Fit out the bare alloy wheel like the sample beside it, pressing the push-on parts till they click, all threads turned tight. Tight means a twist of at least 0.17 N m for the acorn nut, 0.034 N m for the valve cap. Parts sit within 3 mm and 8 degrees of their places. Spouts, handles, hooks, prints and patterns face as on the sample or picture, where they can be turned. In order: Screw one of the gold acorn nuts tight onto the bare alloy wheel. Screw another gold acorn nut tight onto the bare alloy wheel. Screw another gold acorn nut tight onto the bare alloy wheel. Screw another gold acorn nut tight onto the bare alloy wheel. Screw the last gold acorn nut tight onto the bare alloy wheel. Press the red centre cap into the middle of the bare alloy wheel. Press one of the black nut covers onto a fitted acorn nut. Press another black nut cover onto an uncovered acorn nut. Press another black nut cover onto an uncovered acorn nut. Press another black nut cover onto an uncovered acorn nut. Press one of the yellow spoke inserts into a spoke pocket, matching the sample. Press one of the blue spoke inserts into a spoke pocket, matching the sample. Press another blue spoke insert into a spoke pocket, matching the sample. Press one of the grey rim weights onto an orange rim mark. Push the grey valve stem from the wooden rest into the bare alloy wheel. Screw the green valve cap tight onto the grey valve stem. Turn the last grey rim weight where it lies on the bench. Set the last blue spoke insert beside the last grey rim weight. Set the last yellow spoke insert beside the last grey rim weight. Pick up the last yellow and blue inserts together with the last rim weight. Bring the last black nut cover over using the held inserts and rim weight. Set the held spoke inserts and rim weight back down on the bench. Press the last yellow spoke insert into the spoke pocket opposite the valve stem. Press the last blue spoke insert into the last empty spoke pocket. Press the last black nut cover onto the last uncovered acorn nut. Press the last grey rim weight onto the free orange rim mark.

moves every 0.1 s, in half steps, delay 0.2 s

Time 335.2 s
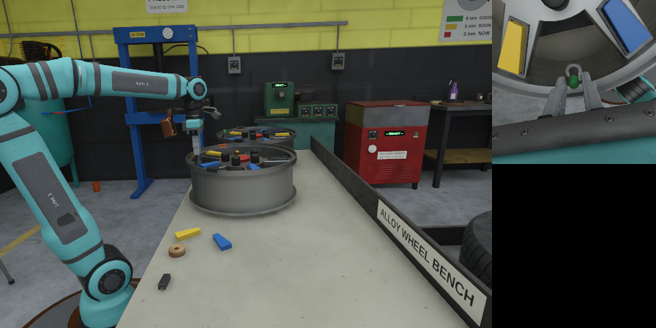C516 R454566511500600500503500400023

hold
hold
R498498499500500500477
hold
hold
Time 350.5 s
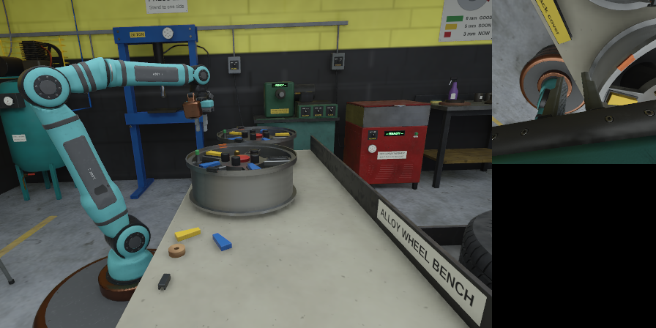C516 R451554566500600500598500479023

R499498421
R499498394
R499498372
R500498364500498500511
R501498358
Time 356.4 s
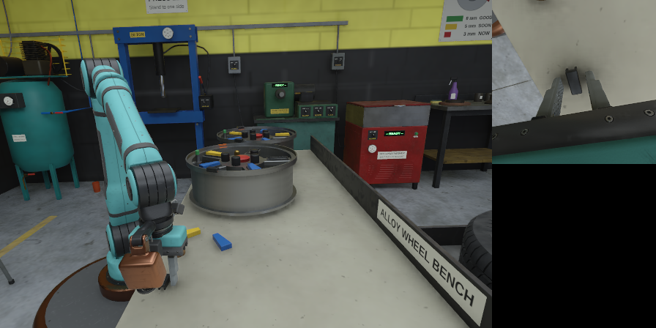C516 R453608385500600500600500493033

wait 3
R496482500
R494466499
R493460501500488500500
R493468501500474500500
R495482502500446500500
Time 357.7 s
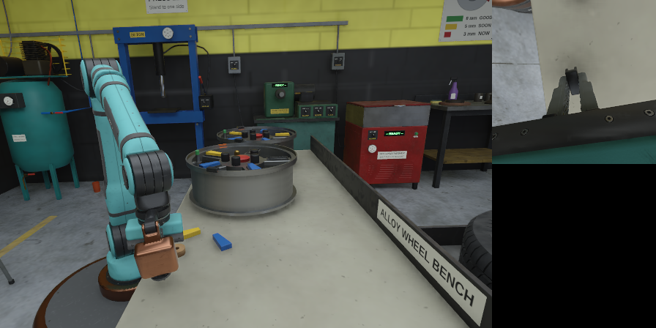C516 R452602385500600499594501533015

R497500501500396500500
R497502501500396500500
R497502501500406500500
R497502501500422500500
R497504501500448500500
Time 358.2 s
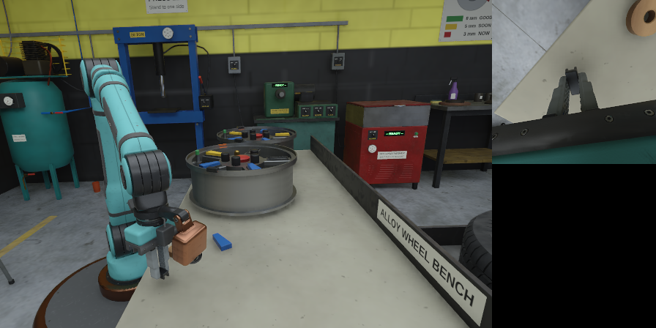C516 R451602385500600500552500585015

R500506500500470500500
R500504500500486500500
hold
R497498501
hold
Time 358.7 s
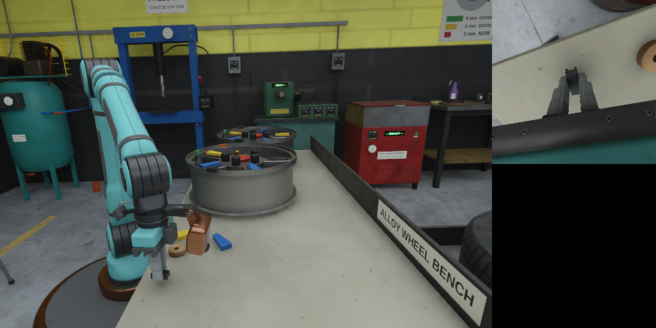C516 R451604385500600500509500600015

hold
hold
R499508502
R499518502
R499524502
R498520499
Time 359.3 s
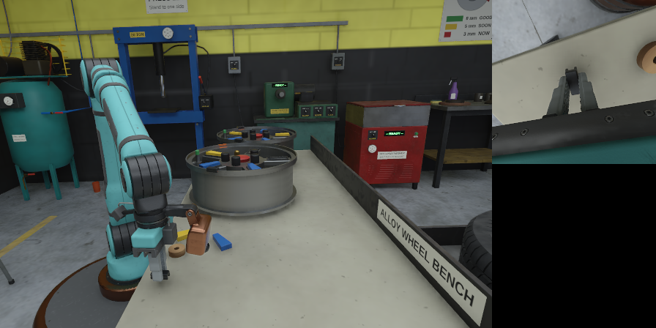C516 R451604385500600500508500600015

R498512499
R498506499500500500510
R499502502500500500508
R499500502
hold
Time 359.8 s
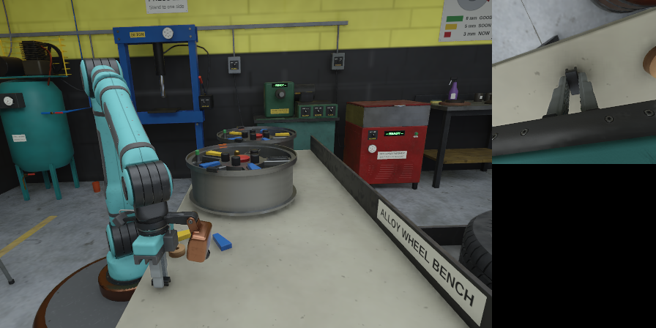C516 R451608385500600500508500600015

hold
R498490499
R498482499
R498468499
R499460502
R499462502
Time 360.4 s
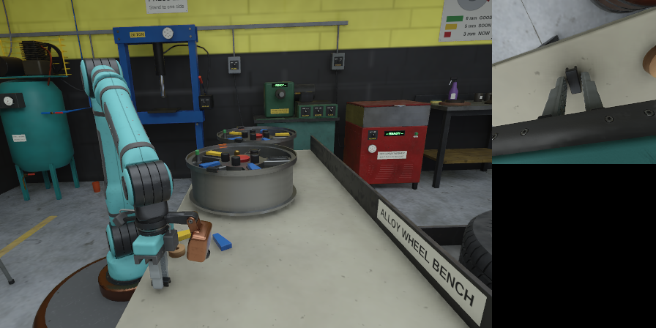C516 R451607385500600500508500600023

R499470502
hold
hold
hold
hold
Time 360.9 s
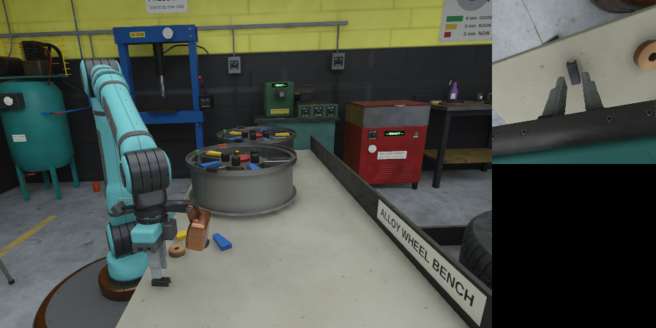C516 R451601385500600500508500600023

R512496517
R524496537500502500500
R545494567500520500500
R560494590500542500500
R573492605501570498500
R578492612501592498521
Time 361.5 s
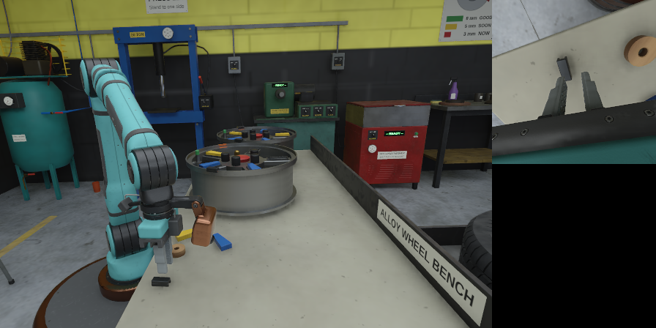C516 R454601388500600500509500600023

R579492615501604498500
R577494614501606498500
R568492601500588500500
R558492585501564498500
R543494562501536498500
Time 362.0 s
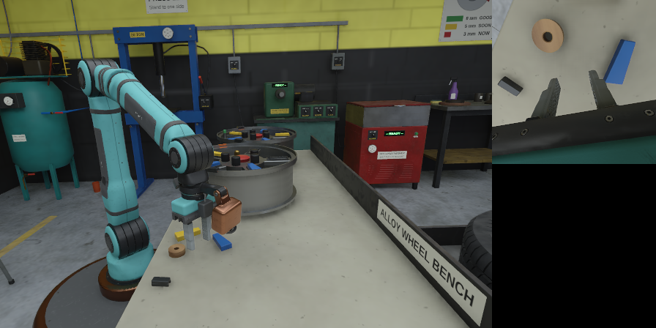C516 R471600412500600500566500575044

R530496544
R514498525
R505498512
hold
hold
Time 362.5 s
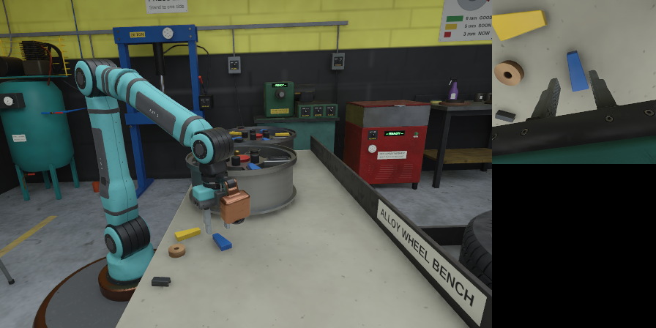C516 R480599425500600499585500552044

hold
hold
hold
R497498496
hold
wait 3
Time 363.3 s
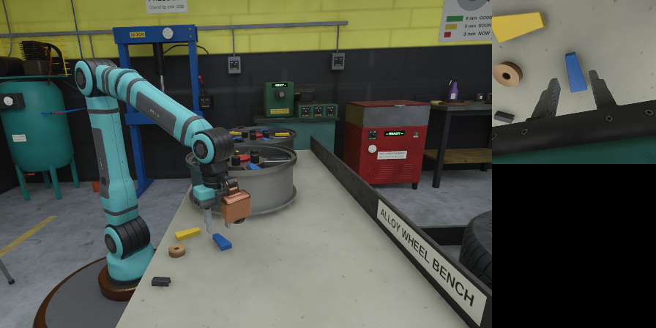C516 R480599426500600500585500552044

R499514502
R499528502
R499540502
R498540499
R498530499
R498520499
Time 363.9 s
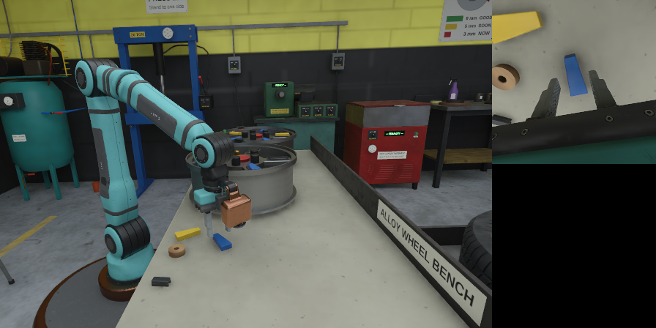C516 R480602426500600500585500552044

hold
R497504501
hold
R498498499500500500460
R498498499500500500460
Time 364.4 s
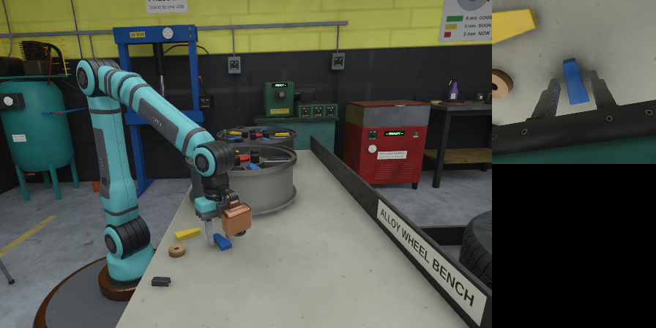C516 R480607426500600500585500552044

R498498499500500500468
hold
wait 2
R491486487
R485474472500502500500
R478468454500512500500
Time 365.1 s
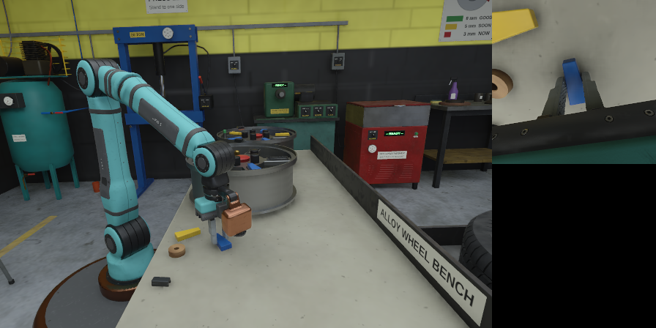C516 R480607426500600500585500552024

R475470443500528500500
R470476434500558500500
R469478431500586500500
R468480430499606502500
R468482430499614502500
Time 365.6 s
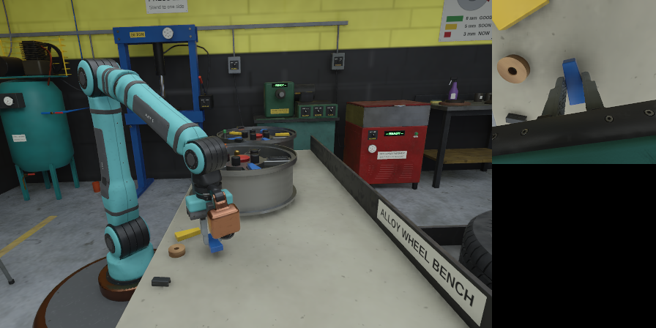C516 R476602416500600500594500534024

R468484430499618502500
R468484430499618502500
R468484430499620502500
R468486430500620500500
R469488431500620500500
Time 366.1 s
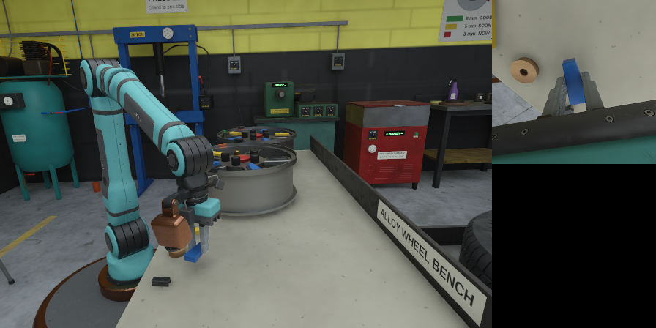C516 R469599401500600500588500453024

R471490432500616500500
R471496437499604502500
R475504443499588502500
R476514450499564502500
R481520457500540500500
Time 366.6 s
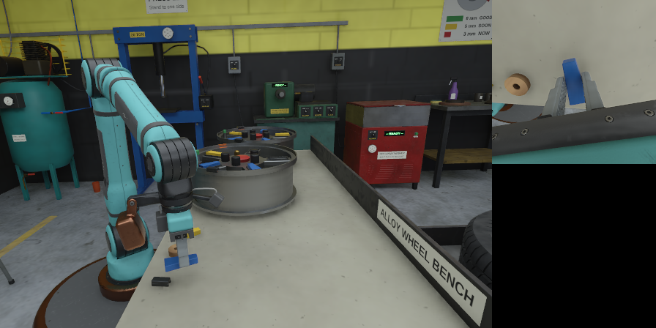C516 R463597387500600500525500403024

R485524468
R490528479
R493520492498502499500
hold
hold
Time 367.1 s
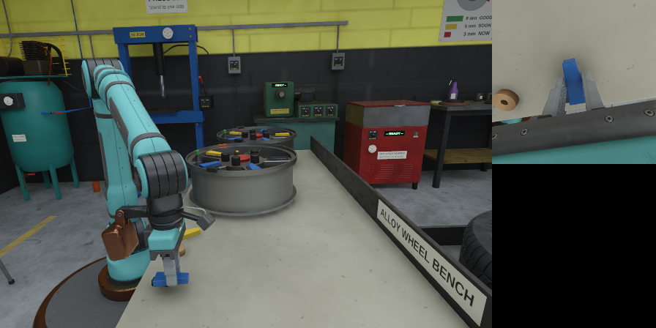C516 R460601379500600501502501400024

hold
hold
hold
hold
R501498503
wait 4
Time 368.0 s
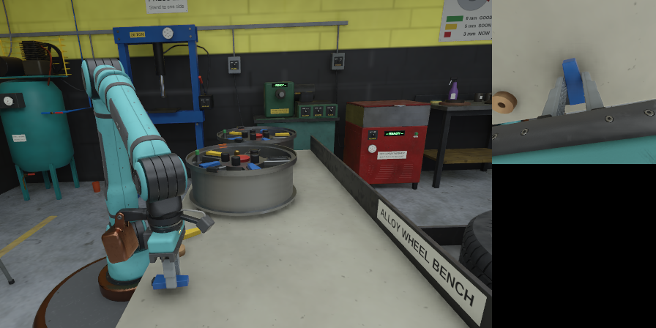C516 R460603379500600500501500400024

R497506501
R497516501
R497522501
R500522500
R500514500
R500508500500500500510
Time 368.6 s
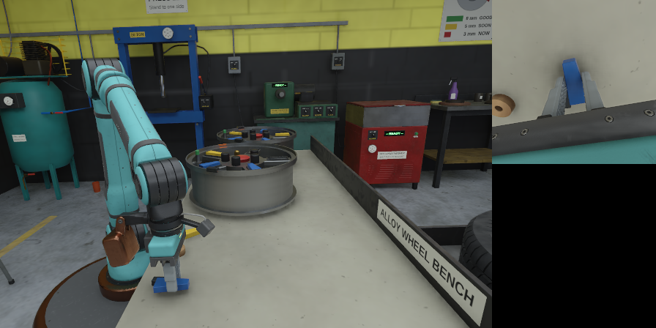C516 R460606379500600500501500400024

R497502501500500500508
hold
hold
R500496500
R500490500
R499480502
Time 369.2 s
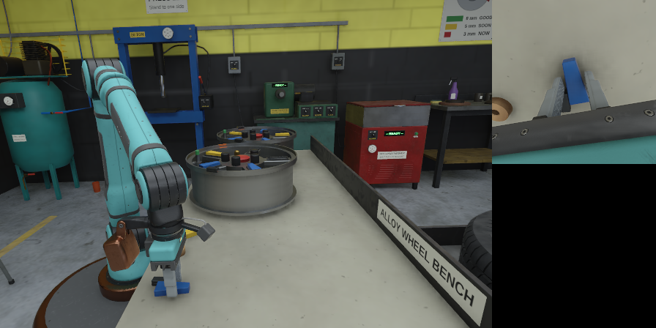C516 R460607379500600500501500400032

R499468502
R499460502
R499462502
R497472501
R498482499
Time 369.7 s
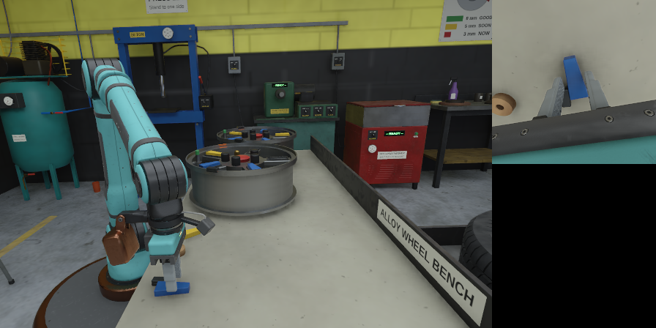C516 R460604379500600500501500400032

hold
hold
hold
R498498521
R497498543
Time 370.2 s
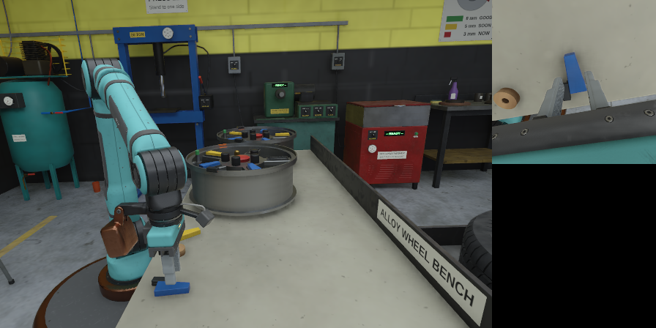C516 R460600379500600500501500400032

R495496578500494500500
R493496599500484500500
R492496621500472500500
R492496630500460500512
R492494637500454500500
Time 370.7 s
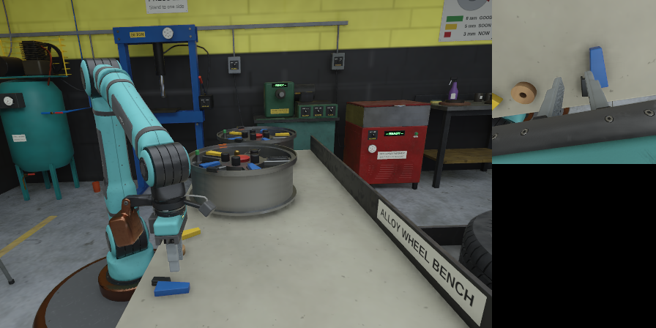C516 R460600392500600500506500400032

R492494637502452501500
R492496632502452501500
R492496625502456501500
R492496610501466498500
R492496592501478498500
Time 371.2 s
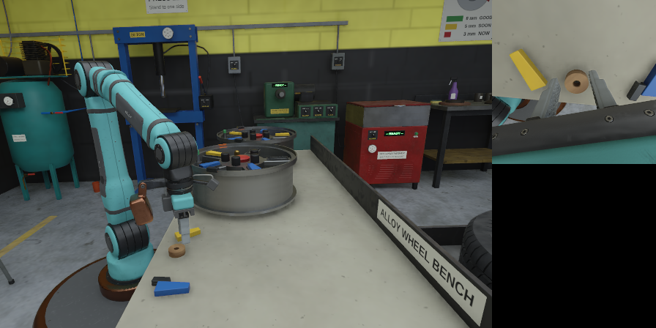C516 R458599419499600499538500407044

R493496568
R495498547
R498498526
hold
R499498502
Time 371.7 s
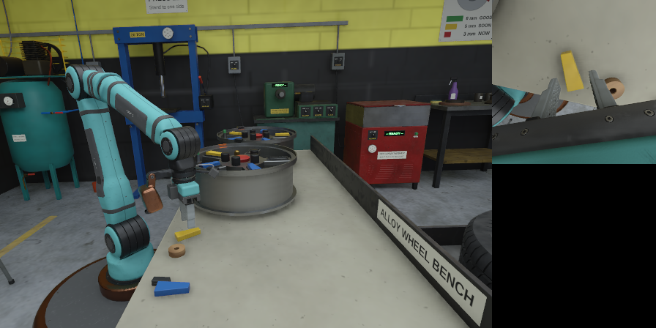C516 R457598435500600499549499413044

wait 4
R499498497
hold
hold
hold
R500514500
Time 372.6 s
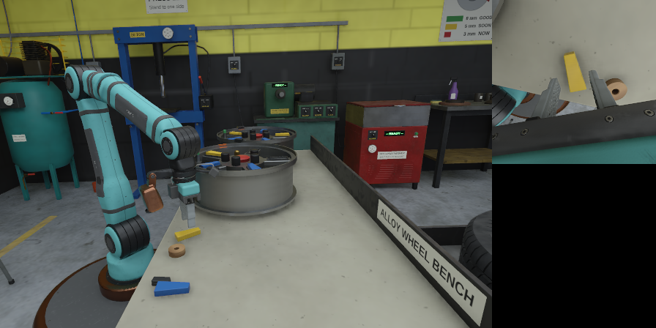C516 R457599437500600500549500413044

R499530502
R499542502
R500540500
R498532499
R498520499
R498510499
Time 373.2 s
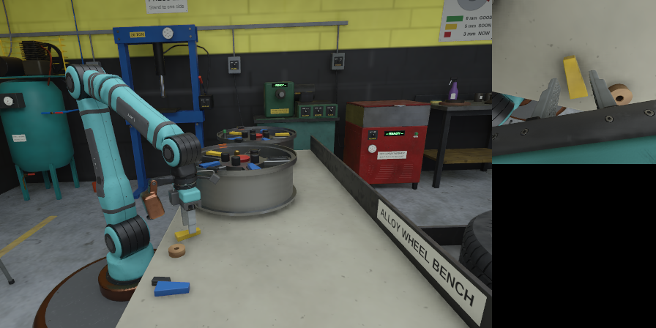C516 R457604437500600500549500413044

hold
hold
R498500499500500500460
R498500499500500500460
R498500499500500500460
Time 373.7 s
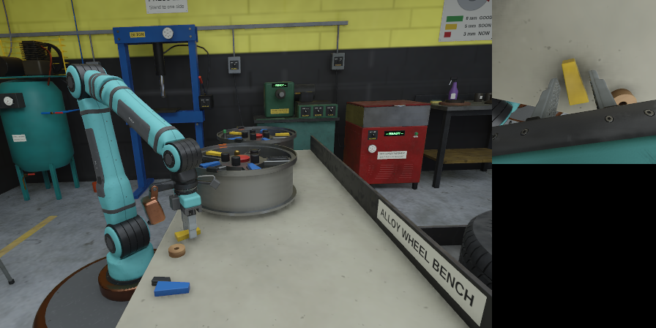C516 R457607437500600500549500413044

hold
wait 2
R498480499
R498460499
R499428497500502500500
R498408490500508500500
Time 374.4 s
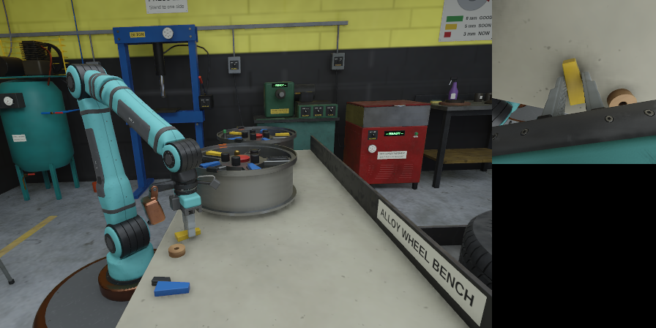C516 R457607437500600500549500413024

R501408462500516500500
R503424430500526500500
R506456398502532501500
R508484381502534501500
R507510374500534500500
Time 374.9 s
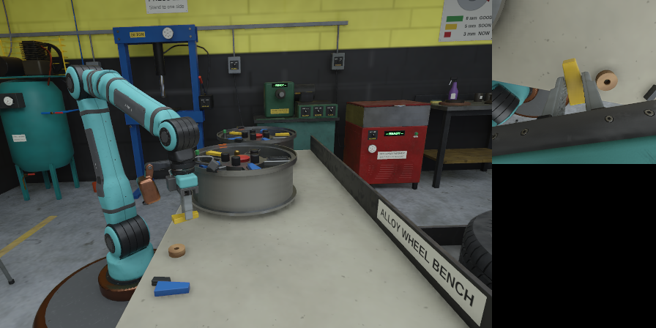C516 R458591432500600500543500410024

R507528374498534499500
R505542382498534499500
R505548391498530499500
R502550410499522502500
R502546428
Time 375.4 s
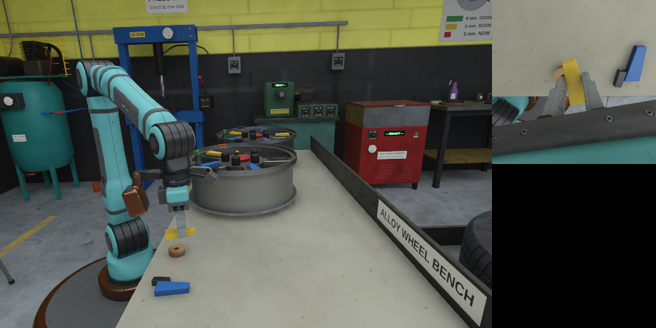C516 R460592407500600501519501402024

R501538453499506502500
R500530473498502499500
R499518488
hold
R498500499
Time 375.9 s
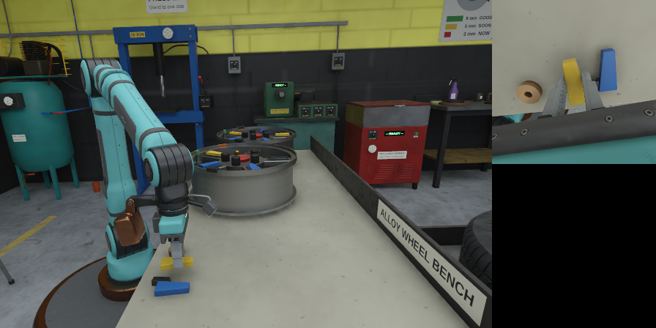C516 R460601393499600501509501400024

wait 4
R499498502
hold
hold
R499508502
R497516501
R497522501
R497520501
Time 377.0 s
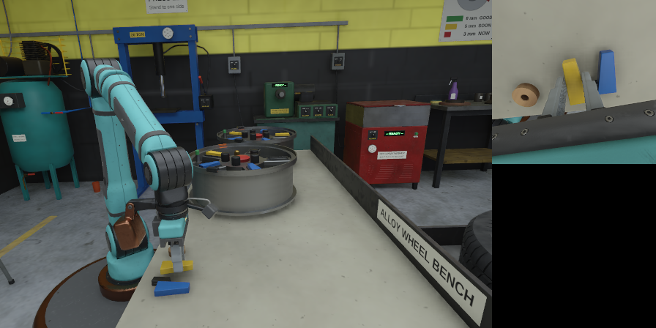C516 R460603392500600500509500400024

R500514500
R500508500500500500510
R499502502500500500508
hold
R497498501
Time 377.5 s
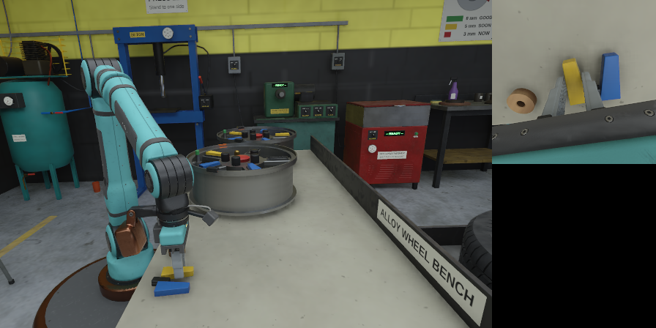C516 R460607392500600500509500400030

hold
R498490499
R500482500
R499468502
R499460502
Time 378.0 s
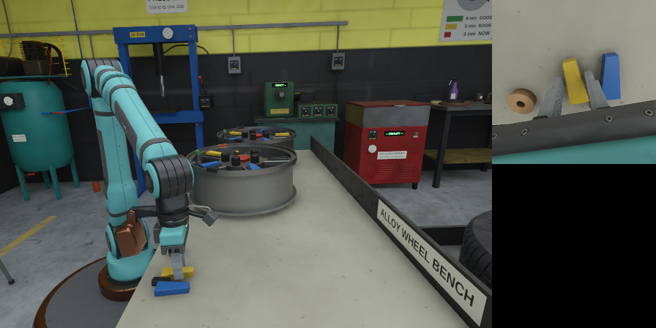C516 R460607392500600500509500400032

R497462501
R497470501
R498484499
hold
hold
